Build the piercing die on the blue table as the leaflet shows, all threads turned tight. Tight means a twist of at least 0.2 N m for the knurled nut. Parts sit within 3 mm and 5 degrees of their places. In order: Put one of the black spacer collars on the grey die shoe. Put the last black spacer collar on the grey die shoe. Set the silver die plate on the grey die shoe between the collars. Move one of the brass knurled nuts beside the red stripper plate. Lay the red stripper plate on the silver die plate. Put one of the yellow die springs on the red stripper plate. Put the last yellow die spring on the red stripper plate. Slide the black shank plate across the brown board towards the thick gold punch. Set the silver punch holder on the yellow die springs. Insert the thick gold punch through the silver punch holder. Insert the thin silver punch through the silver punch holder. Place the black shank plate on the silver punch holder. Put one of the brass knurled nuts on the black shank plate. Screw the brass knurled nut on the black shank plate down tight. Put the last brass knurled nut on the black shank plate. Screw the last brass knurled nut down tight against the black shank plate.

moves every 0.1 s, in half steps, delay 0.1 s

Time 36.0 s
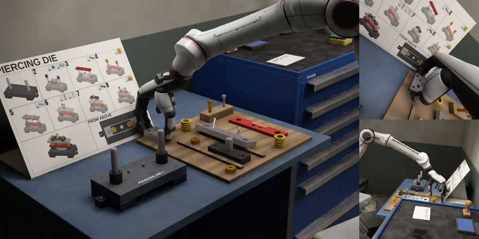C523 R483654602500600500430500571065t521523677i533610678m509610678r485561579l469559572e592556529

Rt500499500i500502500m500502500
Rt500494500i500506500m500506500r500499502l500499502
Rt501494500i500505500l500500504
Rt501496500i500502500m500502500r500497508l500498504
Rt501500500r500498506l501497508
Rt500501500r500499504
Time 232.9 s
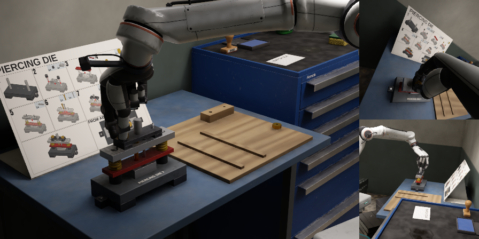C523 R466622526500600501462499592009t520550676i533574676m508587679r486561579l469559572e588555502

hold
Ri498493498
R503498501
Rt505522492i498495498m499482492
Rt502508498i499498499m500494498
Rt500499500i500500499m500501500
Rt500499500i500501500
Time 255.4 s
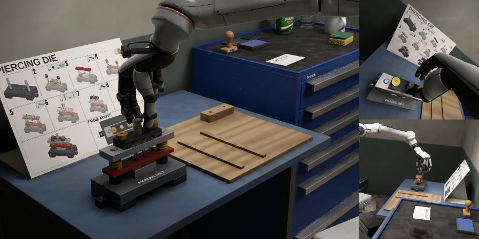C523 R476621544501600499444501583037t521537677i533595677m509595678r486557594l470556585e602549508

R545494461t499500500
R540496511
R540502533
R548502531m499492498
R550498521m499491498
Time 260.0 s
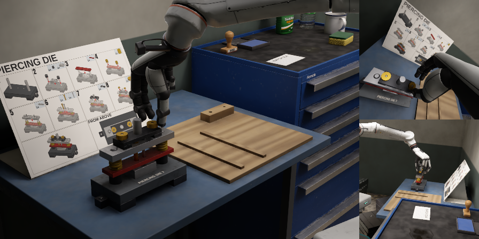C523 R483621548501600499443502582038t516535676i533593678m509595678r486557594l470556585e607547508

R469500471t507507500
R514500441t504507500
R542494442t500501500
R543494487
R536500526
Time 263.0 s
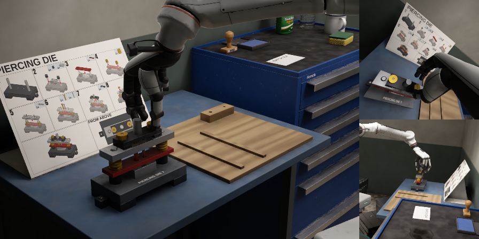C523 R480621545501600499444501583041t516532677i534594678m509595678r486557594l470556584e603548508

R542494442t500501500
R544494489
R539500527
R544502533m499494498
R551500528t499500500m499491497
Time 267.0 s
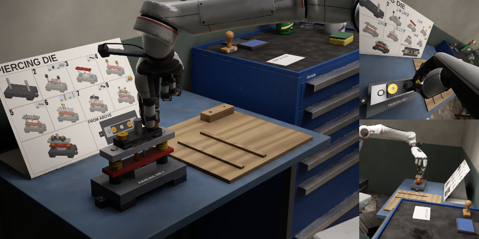C523 R483622543500600500492500600011t524550676i534579677m510587679r486560579l469560572e595551506

R510500502499540498500t503530489r500501500
R507500501499530498500
R509500500499512498500
hold
hold
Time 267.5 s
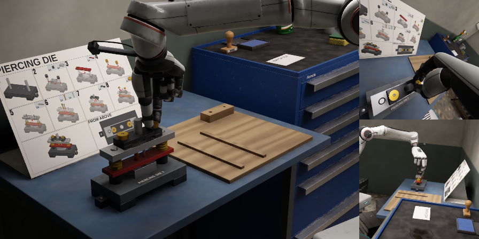C523 R483622543500600500510500599012t522550676i534579677m510587679r486561580l469560572e589554506

hold
R504498498500500500500
hold
hold
Rt506530488m498477489
R502498499500500500500
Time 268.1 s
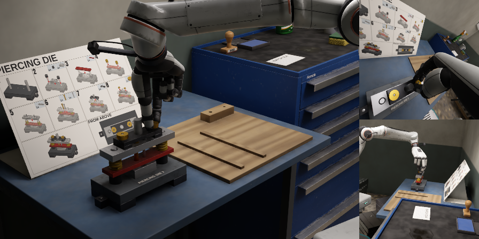C523 R483622543500600500510500599012t522550676i534578677m510588679r486561580l469560572e588554506

hold
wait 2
R502498499500500500500
Rt507530488i498491496m498476488
hold
hold
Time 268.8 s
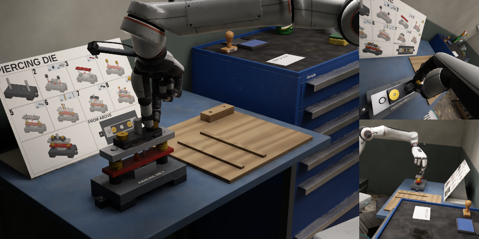C523 R483622543500600500509500600011t522550676i534578676m510588679r486561580l469560572e588554506

Rt505524492i498493498m498480491
Rt502509497i499498499m499492497
Rt500499500i500501500m500501500
Rt500499500
Rt501498500i500501500m500501500
Rt501498500i500502500m500501500
Rt501495500i500507500m500504499r500499501l500499501
Rt500494500i500511500m500505498r500500505l501497504
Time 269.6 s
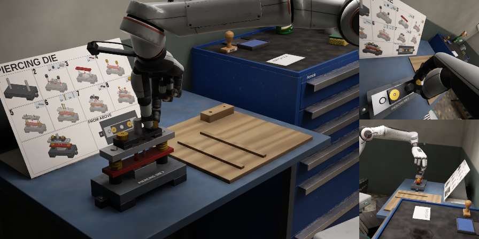C523 R482622543500600500509500600017t522547676i534581677m510591680r486561580l469560572e588554506

Ri500510501m499503499r500498505l502496506
Rm499499500r500498510l501499506
R503498501t499499501i500501501l500499504
Rm500498500r500499507
Rl500500502
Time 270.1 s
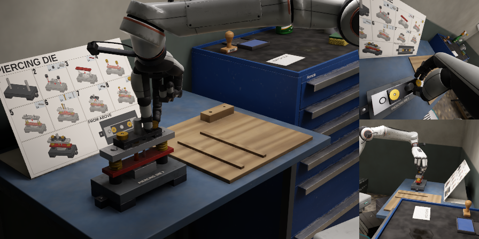C523 R482622543500600500509500600030t522542676i534592678m509594678r486558588l469556579e588554506

Rl501500502
Rl501500502
Rr500500501l501500503
hold
Rl500500502
R503496501t500499500i500502500
R507478501500504500500t500493500i500507500m500506500
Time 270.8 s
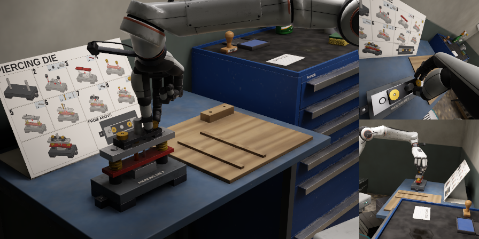C523 R482622543500600500509500600030t521541677i534592678m509593678r486558594l470556584e588554506

R512456501t500490500i500510500m500509500
R514428497499502498500
R514410493
R522412477
R535426464500500500500
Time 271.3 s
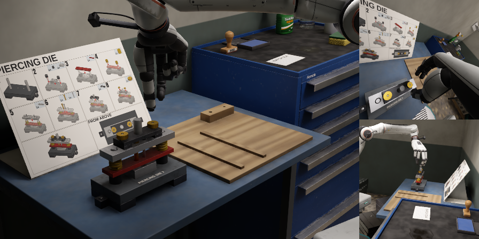C523 R485605542500600500512500599049t521531677i534602678m509602678r486558594l470556585e589554506

R539446462
R533466469
R519484481
hold
hold
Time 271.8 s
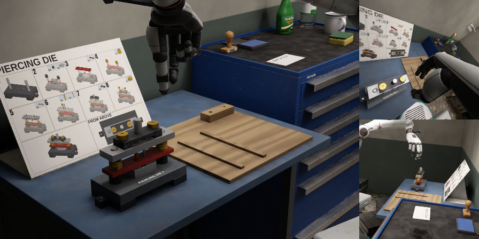C523 R493594534500600500512500599049t521531677i534602678m509602678r486558594l470556585e595551503

hold
hold
hold
hold
hold
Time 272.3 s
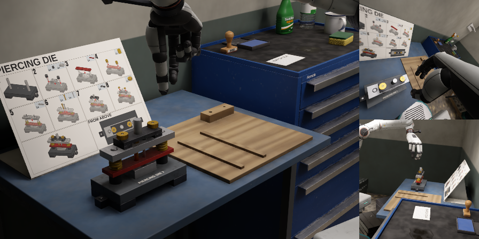C523 R493594534501600500512500599049t521531677i534602678m509602678r486558594l470556585e595551503

hold
hold
hold
hold
hold
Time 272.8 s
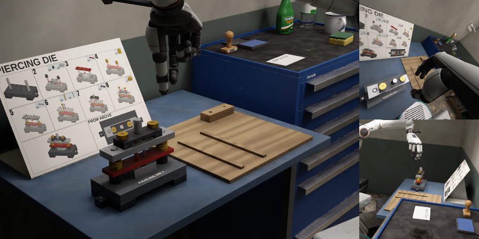C523 R493594534501600500512500599049t521531677i534602678m509602678r486558594l470556585e595551503

done
